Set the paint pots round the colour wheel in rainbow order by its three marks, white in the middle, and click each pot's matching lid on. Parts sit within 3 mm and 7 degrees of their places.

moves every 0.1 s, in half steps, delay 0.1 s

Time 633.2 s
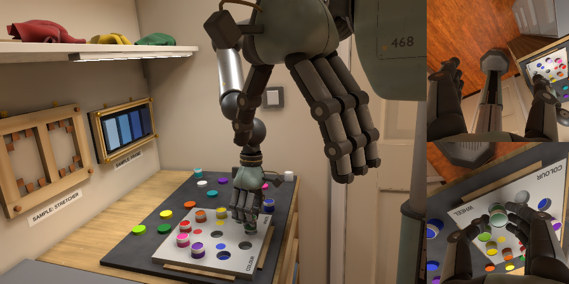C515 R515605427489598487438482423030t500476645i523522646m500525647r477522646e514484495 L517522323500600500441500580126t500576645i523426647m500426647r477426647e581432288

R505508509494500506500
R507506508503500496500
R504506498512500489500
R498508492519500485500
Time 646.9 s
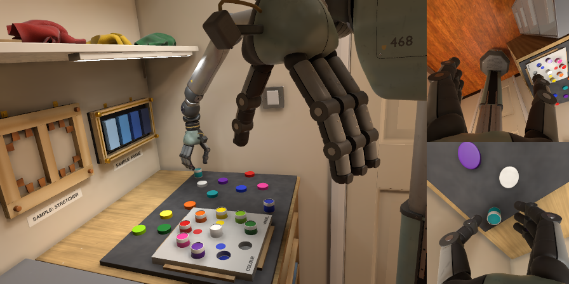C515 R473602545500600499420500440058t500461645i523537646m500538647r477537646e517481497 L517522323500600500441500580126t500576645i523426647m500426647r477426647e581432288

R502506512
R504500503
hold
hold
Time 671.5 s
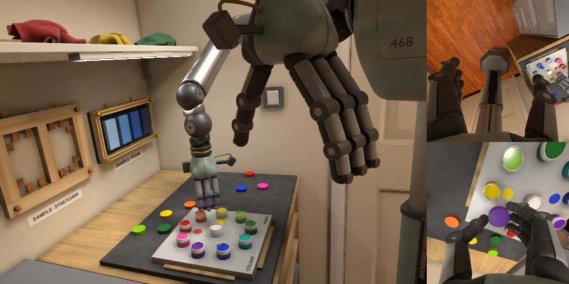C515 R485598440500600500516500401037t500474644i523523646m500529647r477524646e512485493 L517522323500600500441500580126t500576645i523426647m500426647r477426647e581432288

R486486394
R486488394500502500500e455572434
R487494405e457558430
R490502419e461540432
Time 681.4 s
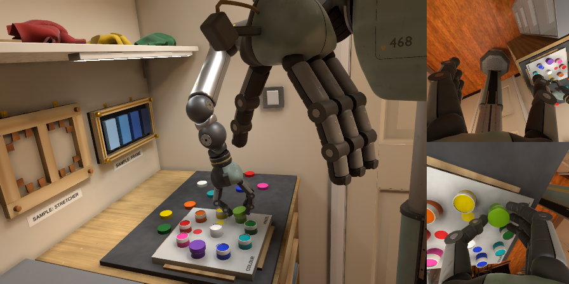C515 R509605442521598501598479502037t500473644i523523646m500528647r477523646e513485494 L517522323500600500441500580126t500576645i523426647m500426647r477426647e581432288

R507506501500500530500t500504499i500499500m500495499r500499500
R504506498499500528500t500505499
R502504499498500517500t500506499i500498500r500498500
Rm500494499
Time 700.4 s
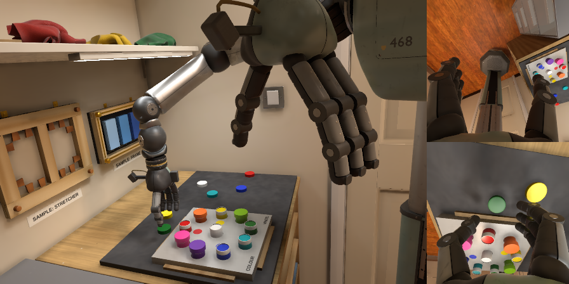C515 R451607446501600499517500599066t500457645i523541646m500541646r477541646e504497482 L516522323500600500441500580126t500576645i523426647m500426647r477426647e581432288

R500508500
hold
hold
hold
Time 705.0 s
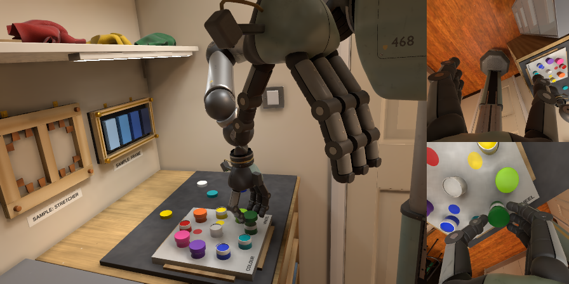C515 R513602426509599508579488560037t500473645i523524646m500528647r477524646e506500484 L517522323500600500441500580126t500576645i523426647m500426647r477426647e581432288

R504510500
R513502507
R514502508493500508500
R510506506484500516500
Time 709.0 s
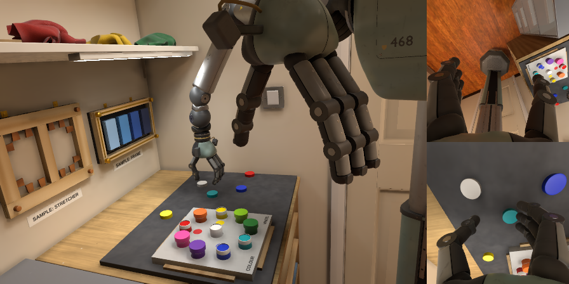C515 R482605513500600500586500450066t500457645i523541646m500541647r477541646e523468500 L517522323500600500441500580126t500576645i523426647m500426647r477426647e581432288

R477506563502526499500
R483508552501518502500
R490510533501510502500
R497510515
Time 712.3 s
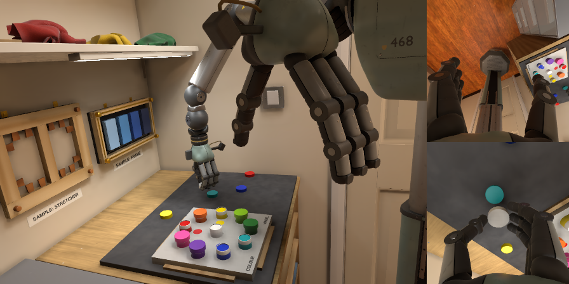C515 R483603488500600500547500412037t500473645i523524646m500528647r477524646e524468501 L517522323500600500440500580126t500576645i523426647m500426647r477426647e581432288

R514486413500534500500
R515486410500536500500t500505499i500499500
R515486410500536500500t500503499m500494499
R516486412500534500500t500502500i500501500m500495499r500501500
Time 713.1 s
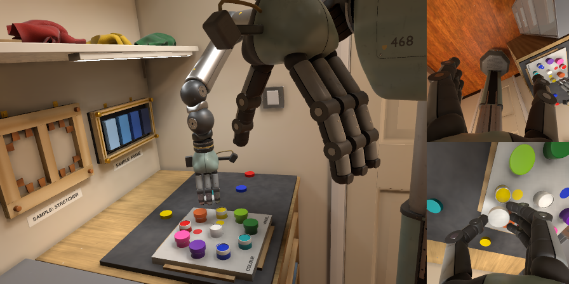C515 R488597449500600500496500400037t500473645i523524646m500528647r477523646e516478497 L517522323500600500441500580126t500576645i523426647m500426647r477426647e581432288

R515490414500534500500i500501500
R512498425500528500500
R511504437500520500500t500503499i500499500
R509508461500510500500t500505499m500495499r500499500
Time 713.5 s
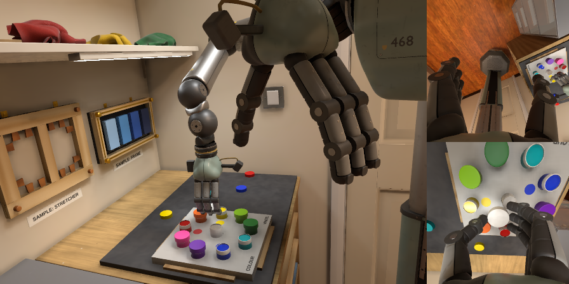C515 R490596431500600500473500404037t500472645i523524646m500528647r477524646e509488491 L517522323500600500441500580126t500576645i523426647m500426647r477426647e581432288

R505510484t500506499i500498500m500494499r500498500
R504508495t500506499
R504502498t500505499
Rt500503499m500495499
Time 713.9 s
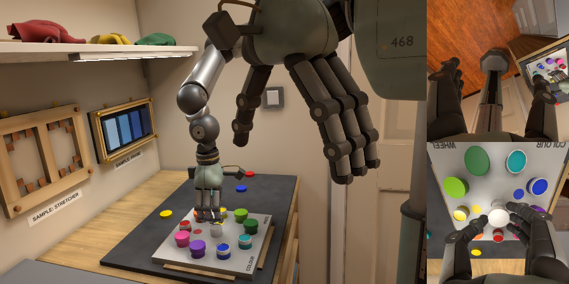C515 R491598427501600500471500404036t500474644i523523646m500528647r477522646e508490489 L517522323500600500441500580126t500576645i523426647m500426647r477426647e581432288

Rt500502500i500501500r500501500
Rt500501500
Rt500501500m500496499r500502500
R504500500498502501500t500501500i500501500
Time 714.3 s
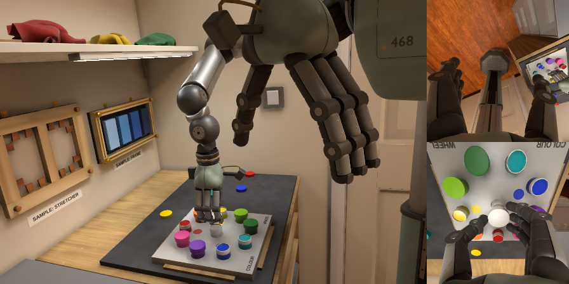C515 R491598427501600500471500404037t500473645i523523646m500528647r477523646e508490489 L517522323500600500441500580126t500576645i523426647m500426647r477426647e581432288

R506514506489502504500i500501500
R508528511477500508500
R508528511475500509500t500502499
R504518507480500509500t500503499
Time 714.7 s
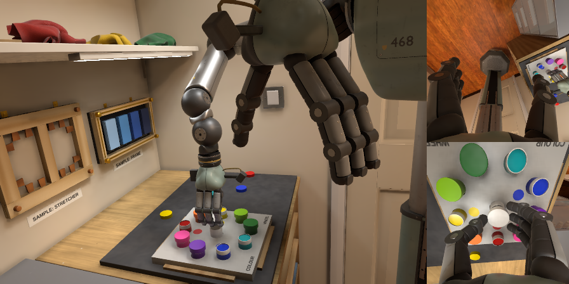C515 R491603428497599489470489405037t500472645i523524646m500528647r477524646e513485494 L517522323500600500441500580126t500576645i523426647m500426647r477426647e581432288

R502510499487500505500
R500504491496500502500t500504499i500499500m500496499r500499500
R499504489510500497500m500495499
R501506493519500494500
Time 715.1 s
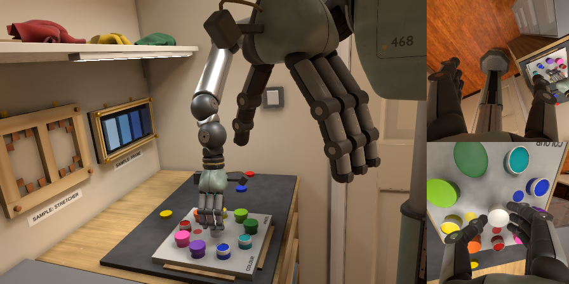C515 R491605428494598483471482406037t500473645i523524646m500528647r477524646e512486494 L517522323500600500441500580126t500576645i523426647m500426647r477426647e581432288

R502506495524500494500
R502504499523500492500
R503502501516500496500
Rm500496500
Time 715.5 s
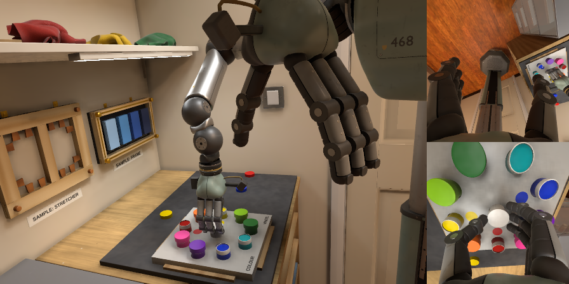C515 R491607427500600498470499405037t500473645i523523646m500528647r477523646e507494488 L517522323500600500441500580126t500576645i523426647m500426647r477426647e581432288

Rt500503500
hold
Rt500502500m500497499
R502498499t500501500m500499500
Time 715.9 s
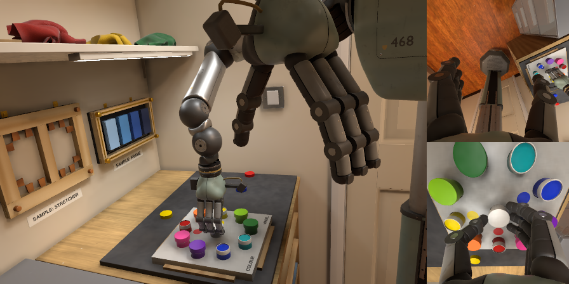C515 R491606427500600500470500405037t500473645i523523646m500528647r477523646e507494487 L517522323500600500441500580126t500576645i523426647m500426647r477426647e581432288

Rt500499500m500500499
R502498499i500501500m500501500r500501500
Rt500498500i500502500r500502500
Rm500501500
R503496501t500496500i500504500m500503500r500504500
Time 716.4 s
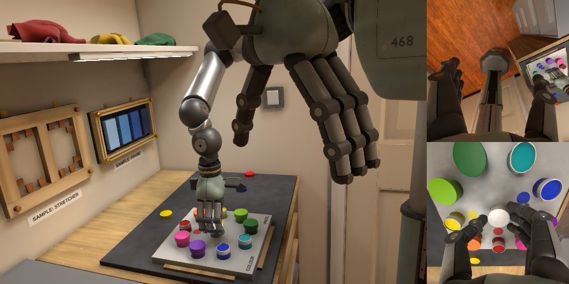C515 R491606427500600500470500405040t500472645i523525646m500530647r477525646e507494487 L517522323500600500441500580126t500576645i523426647m500426647r477426647e581432288

R503492501t500493500i500508500m500506500r500508500
R503486501t500490500i500511500m500509500r500511500
R505472504t500488500i500513500m500510500r500513500
R508458514i500510500m500508500r500510500
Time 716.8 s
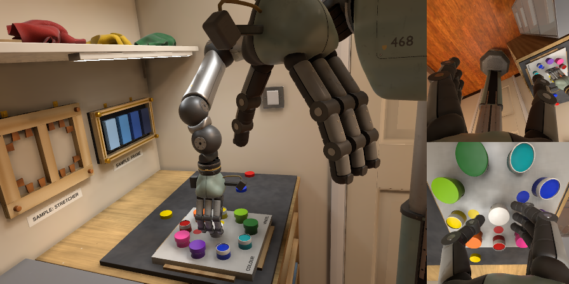C515 R491603428500600500470500405057t500463645i523535646m500538647r477535646e508492489 L517522323500600500441500580126t500576645i523426647m500426647r477426647e581432288

R517454539500508500500m500504500
R527458567500516500500
R533472587500526500500
R534488591499534498500e550436537
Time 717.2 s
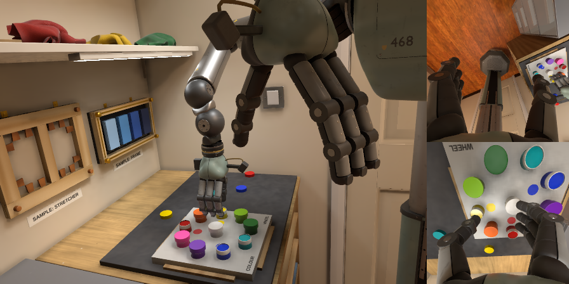C515 R495595441499600500459500409066t500458645i523541646m500542647r477541646e516478497 L517522323500600500441500580126t500576645i523426647m500426647r477426647e581432288

R533498594499538498500e551442531
R533502594500538500500e551444527
R535504595500538500500
R535504595500538500500
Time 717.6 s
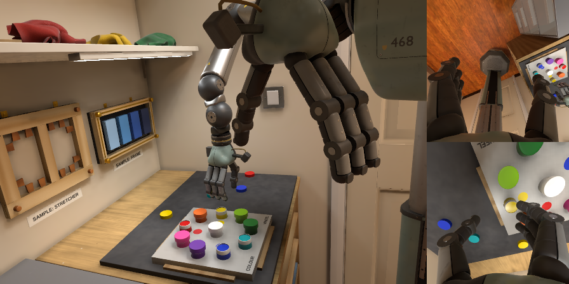C515 R502596462500600500435500424066t500458645i523541646m500542647r477541646e528465503 L517522323500600500441500580126t500576645i523426647m500426647r477426647e581432288

R535502597500538500500
R535502597500536500500
R533504594500536500500
R535504593500538500500
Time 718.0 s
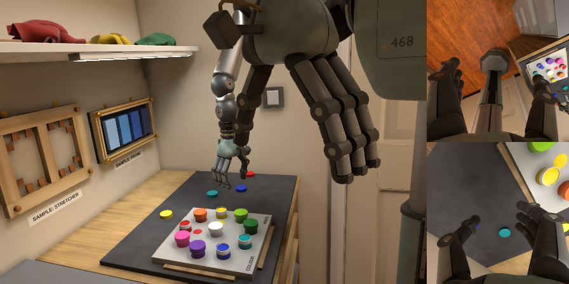C515 R510597483500600500416500446066t500458645i523541646m500542647r477541646e535456505 L517522323500600500441500580126t500576645i523426647m500426647r477426647e581432288

R535504597500538500500
R533504594500536500500
R534504596500538500500e525496509
R534502596501538502500
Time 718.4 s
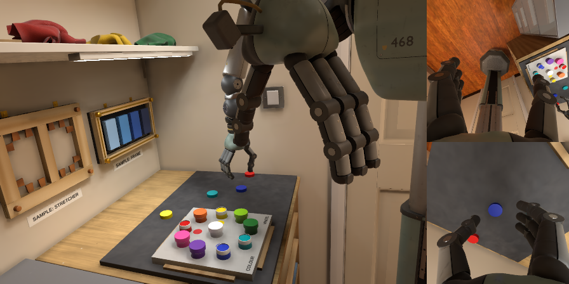C515 R517598505500600500404500473066t500458645i523541646m500542647r477541646e541453506 L517522323500600500441500580126t500576645i523426647m500426647r477426647e581432288

R535504593501538502500
R536504596502538499500
R534508596502538499500
R531514590500536500500
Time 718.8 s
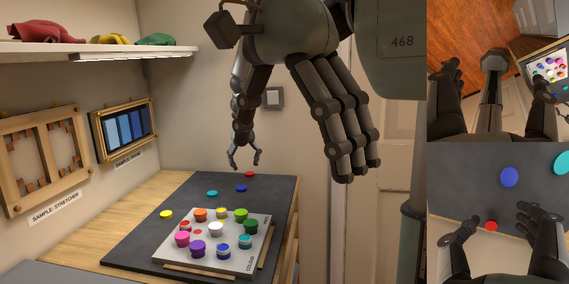C515 R524599526500600500400500501066t500458645i523541646m500542647r477541646e544455508 L517522323500600500441500580126t500576645i523426647m500426647r477426647e581432288

R527528574500530500500
R521538555500520500500
R514534529500510500500
R508524511
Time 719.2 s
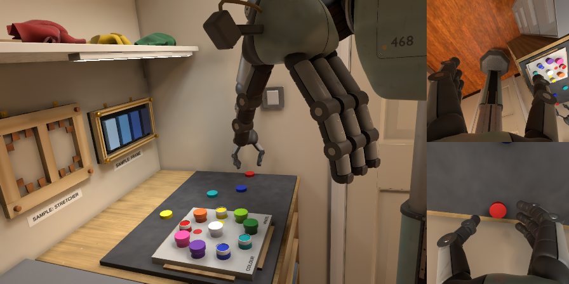C515 R528607539500600499402501518066t500458645i523541646m500542647r477541646e543464509 L517522323500600500441500580126t500576645i523426647m500426647r477426647e581432288

R503512501503500501500
hold
hold
hold
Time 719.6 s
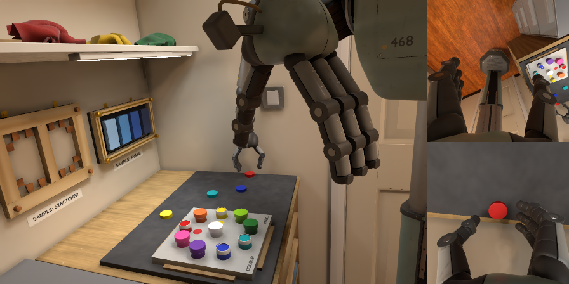C515 R528608539500600500402500518066t500458645i523541646m500542647r477541646e542466510 L517522323500600500440500580126t500576645i523426647m500426647r477426647e581432288

hold
R502512499t500502500i500498500m500498500r500498500
R500524500t500505500i500495500m500495500r500495500
R496524505501500502500e446532484
R501522502t500501500i500499500m500499500r500499500e414534467
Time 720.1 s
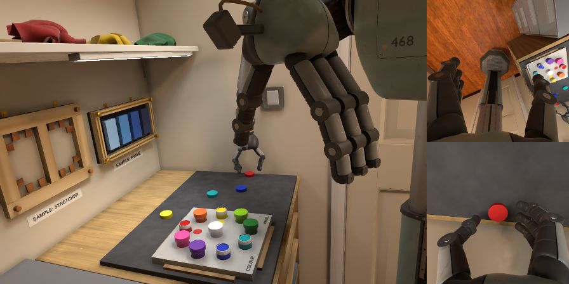C515 R527612539500600500402500518061t500460645i523538646m500539647r477538646e537470508 L517522323500600500441500580126t500576645i523426647m500426647r477426647e581432288

R511520494499500498500t500506499i500497500m500497499r500497500e436532474
R506512494t500501500i500499500m500499500r500499500e473522488
R504504498t500505499i500497500m500497499r500497500
Rt500499500i500500501m500499500r500500501
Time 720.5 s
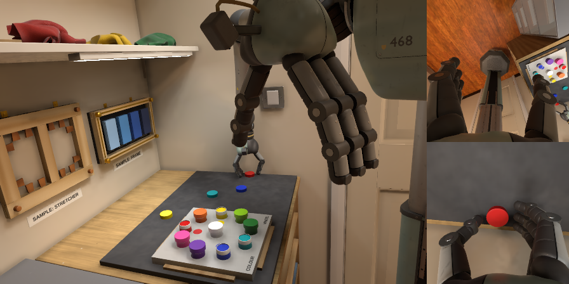C515 R528615539500600500402500518055t500463645i523536646m500537646r477536646e528474505 L516522323500600500441500580126t500576645i523426647m500426647r477426647e581432288

hold
hold
Rt500502500i500498500m500499500r500498500
R502504499t500506500i500495500m500495500r500495500
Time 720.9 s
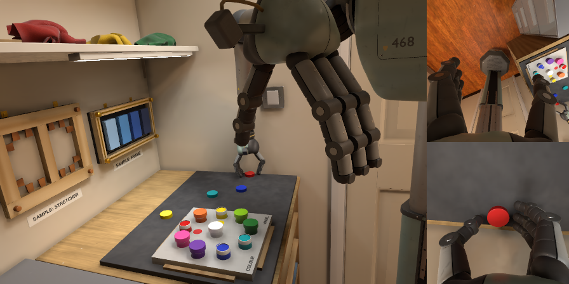C515 R528615539499600500402499518055t500463645i523536647m500536646r477536647e528474505 L517522323500600500441500580126t500576645i523426647m500426647r477426647e581432288

Rt500509500i500491500m500492500r500492500
Rt500505500i500490500m500494500r500494500
Rt500505500i500495500m500496500e487508493
Rt500504500i500495500m500496500r500495500
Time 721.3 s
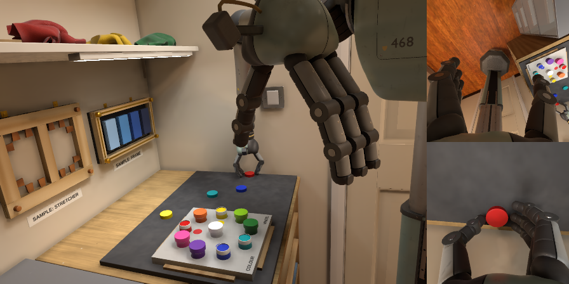C515 R527615539499600500402499518042t500469645i523531647m500529646r477532646e528474504 L517522323500600500441500580126t500576645i523426647m500426647r477426647e581432288

Ri500495500r500495500
hold
Rt500500501i500499500m500500501r500499500
Rt500505499i500499500m500497500r500499500
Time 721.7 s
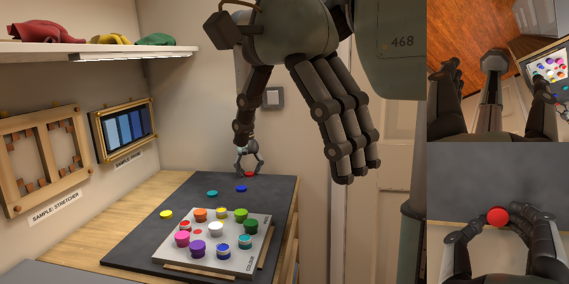C515 R528615539499600500402499518038t500471645i523528647m500528647r477528646e527474504 L517522323500600500441500580126t500576645i523426647m500426647r477426647e581432288

Rt500510497i500497499m500494499r500497499
Rt500513496i500494499m500492498r500495499
Rt500509497i500496499m500493498r500496499
Rt500508498i500496499m500492499r500497499
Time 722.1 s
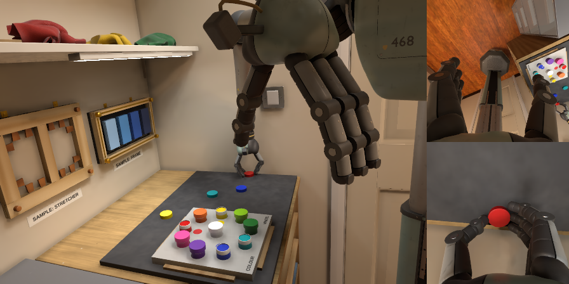C515 R528615539500600500402500518036t500475644i523524646m500529646r477525646e527475504 L517522323500600500441500580126t500576645i523426647m500426647r477426647e581432288

Rt500506499i500498500r500498500
hold
Rt500505499
hold
Rt500502500i500502501m500494500r500502501
Rt500501500i500503501m500495500r500503501
Rt500501500
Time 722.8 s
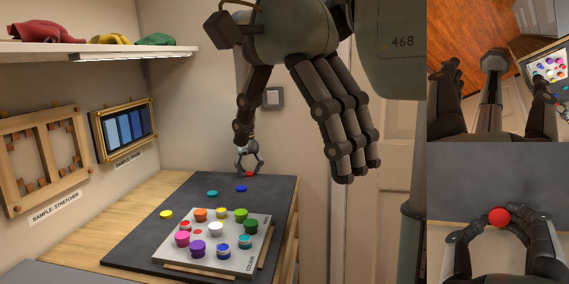C515 R528615539500600500402500518037t500474645i523524646m500529646r477524646e527474504 L517522323500600500441500580126t500576645i523426647m500426647r477426647e581432288

R504496498r500503500
R502486499i500502500
R503468501m500494499r500501500e508472502
R504450498m500493499e508452498
R502428495500498500500t500503499i500499500r500499500
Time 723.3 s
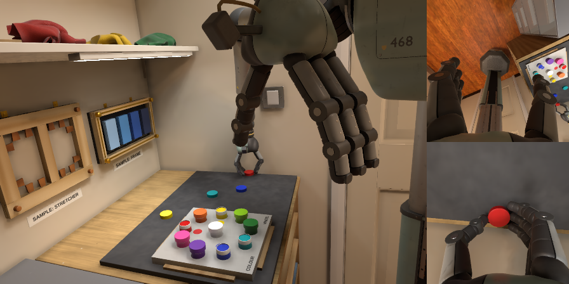C515 R528611539500600500402500518037t500474645i523525646m500529647r477526646e529468504 L516522323500600500441500580126t500576645i523426647m500426647r477426647e581432288

R495416487500494500500t500504499m500493499
R481422465500490500500r500499500
R468440440500488500500
R457462421498488501500m500494499
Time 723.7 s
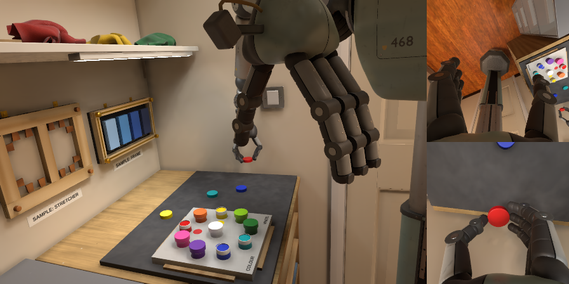C515 R525595533500600500401500513037t500473645i523525646m500528647r477526646e534450502 L517522323500600500441500580126t500576645i523426647m500426647r477426647e581432288

R453478414498488501500m500495499
R451488410500488500500t500503499
R451492410500488500500i500501500
R450494409500488500500
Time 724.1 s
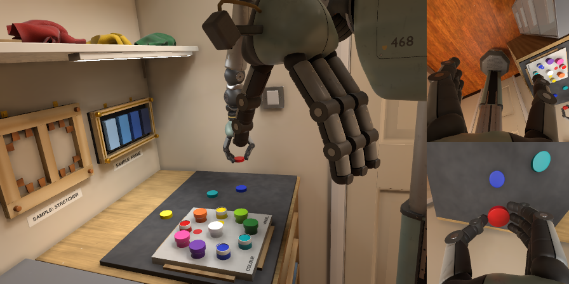C515 R514591514500600500400500503037t500473645i523524646m500528647r477525646e533445499 L517522323500600500440500580126t500576645i523426647m500426647r477426647e581432288

R452494408500488500500m500494499
R451494406497488499500t500504499
R450494409498486501500i500499500
R451496410500486500500
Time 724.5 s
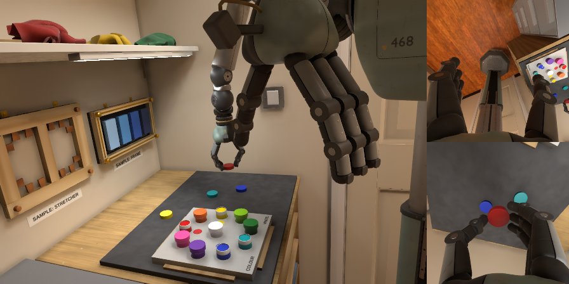C515 R502589494500600500400500494037t500473645i523525646m500528647r477525646e529446498 L517522323500600500441500580126t500576645i523426647m500426647r477426647e581432288

R451496410500488500500
R451494410500488500500
R450494409500488500500
R450494409500488500500
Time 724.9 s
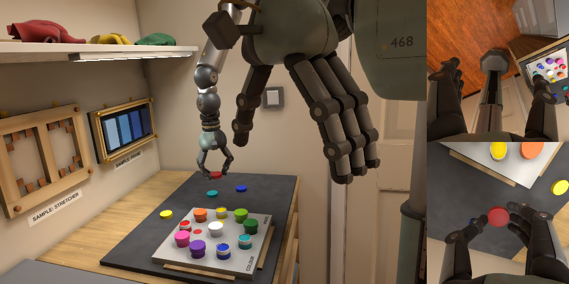C515 R491589474500600500401500484037t500473645i523524646m500528647r477525646e524454498 L517522323500600500441500580126t500576645i523426647m500426647r477426647e581432288

R451494410500488500500
R450494409501490502500
R450496409501494502500
R451500410500496500500
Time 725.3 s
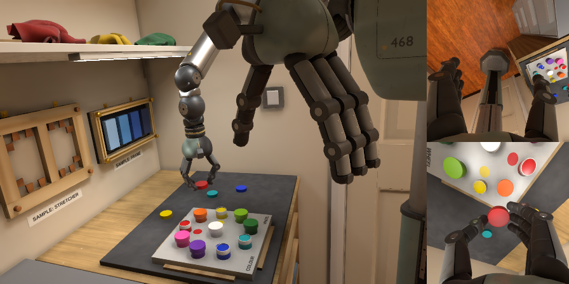C515 R479588454500600500403500476037t500473645i523524646m500528647r477525646e516470496 L517522323500600500441500580126t500576645i523426647m500426647r477426647e581432288

R453510414
R464530433
R479546452
R492542477i500501500
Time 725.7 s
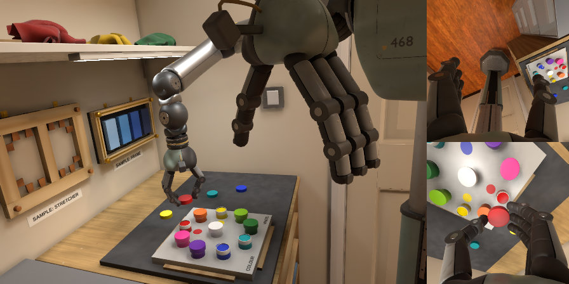C515 R469593438501600500403501475037t500473645i523524646m500528647r477525646e509492490 L516522323500600500441500580126t500576645i523426647m500426647r477426647e581432288

R502528495
R503512501
hold
hold
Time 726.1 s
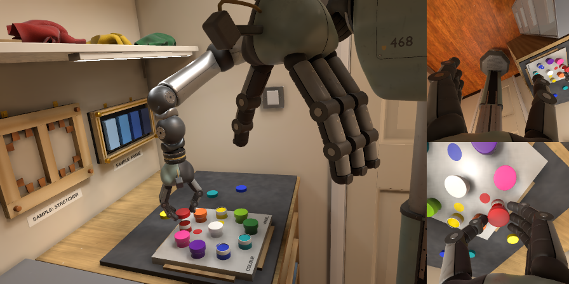C515 R469598436501600500403501475037t500473645i523525646m500528647r477525646e509496489 L517522323500600500441500580126t500576645i523426647m500426647r477426647e581432288

Ri500499500m500493499
hold
hold
R510516501494500515500
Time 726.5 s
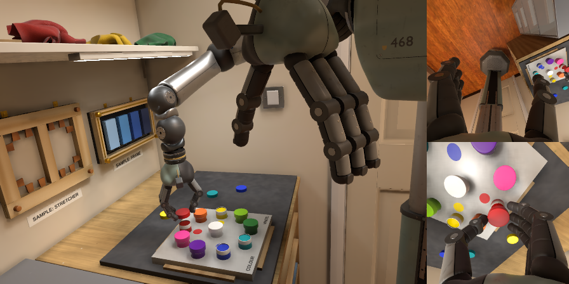C515 R468598436501600500403501475037t500473645i523524646m500528647r477525646e509496489 L517522323500600500440500580126t500576645i523426647m500426647r477426647e581432288

R517530502489500526500m500495499
R517526502489500526500i500501500
R512518500492500523500t500503500
R500510500
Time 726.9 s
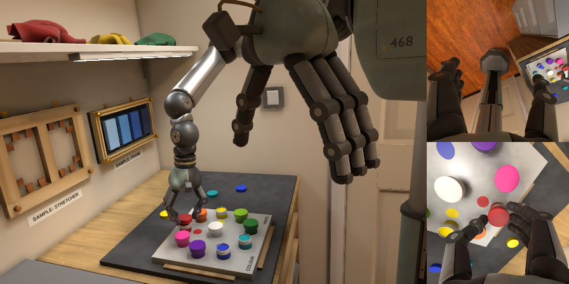C515 R470604436484599494404483476037t500473645i523525646m500528647r477525646e512488493 L517522323500600500441500580126t500576645i523426647m500426647r477426647e581432288

R492504498m500494499
R491504496502500492500
R496504497507500480500m500495499
R499504498510500476500t500503499m500496499r500501500
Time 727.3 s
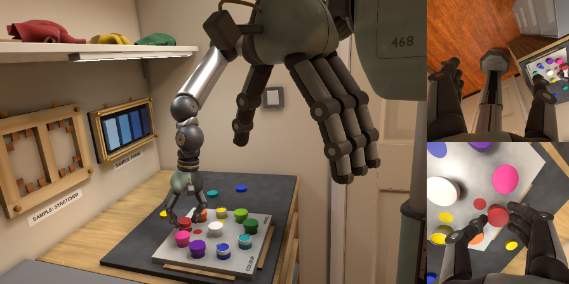C515 R469606436486599495404485476037t500473645i523525646m500527647r477525646e511493491 L517522323500600500440500580126t500576645i523426647m500426647r477426647e581432288

R502506499510500476500e479552466
R504502498506500485500i500501500
hold
Ri500500499m500495499
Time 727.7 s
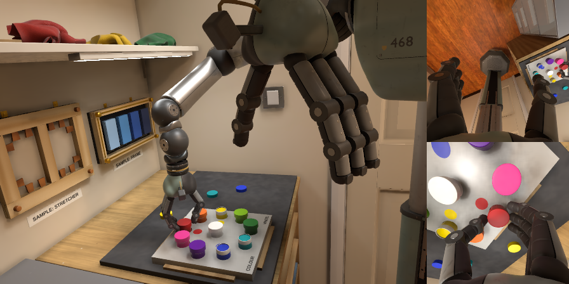C515 R469607436500600500403500475037t500473645i523526646m500528647r477526646e509499487 L516522323500600500441500580126t500576645i523426647m500426647r477426647e581432288

Rt500504499i500499500m500494499r500499500
Rt500505499
Rt500503499m500496499
Rt500501500m500499500r500501500
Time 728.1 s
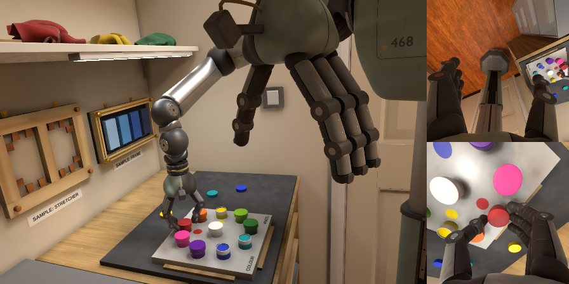C515 R469607436500600500403500475037t500473645i523525646m500528647r477525646e509499487 L517522323500600500441500580126t500576645i523426647m500426647r477426647e581432288

Rt500499500i500501500m500501500
R503496501t500499500i500502500r500502500
Rt500499500m500501500r500502500
Rt500498500i500502500m500501500r500502500
R502496499t500496500i500504500m500504500r500504500
R502492499t500492500i500508500m500506500r500507500
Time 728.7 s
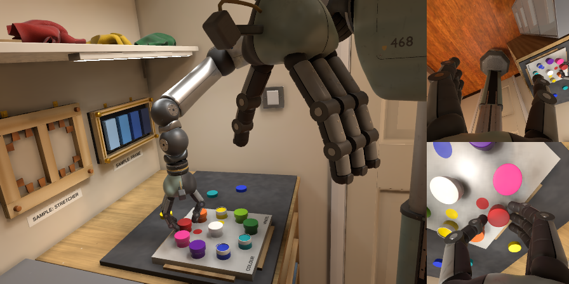C515 R469606436500600500403500475041t500471645i523527646m500530647r477528646e509499487 L517522323500600500441500580126t500576645i523426647m500426647r477426647e581432288

R503486501t500490500i500511500m500509500r500510500
R499476507t500488500i500512500m500510500r500512500
R492468518i500508500m500507499r500508500
R478474539500492500500
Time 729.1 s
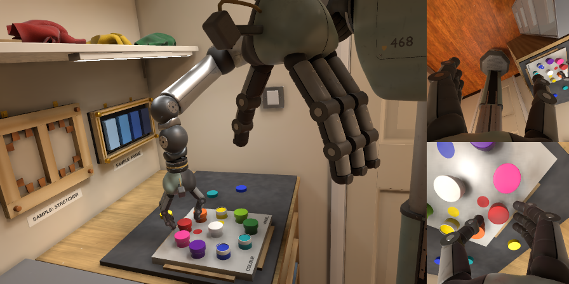C515 R468603437500600500403500475060t500461645i523539647m500539647r477539646e509496489 L517522323500600500441500580126t500576645i523426647m500426647r477426647e581432288

R465488558500482500500m500501500
R457500571500472500500
R456510574500466500500
R458516573500464500500
